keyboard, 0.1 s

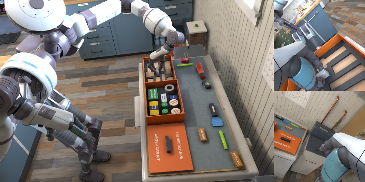R -299 601 427, 0 100 -1, 98 0 -19, 119, tips 21 -14 152, 30 130 154, 6 130 155. L 11 966 1193, -4 99 -13, 100 4 1, 11, tips 21 -41 153, 34 -73 155, 9 -73 155. Base. Camera 1018, -9 69 72, 99 13 0

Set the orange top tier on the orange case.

L> x11 thumb 1 -3 -2 index 0 2 -1 middle 0 2 -1
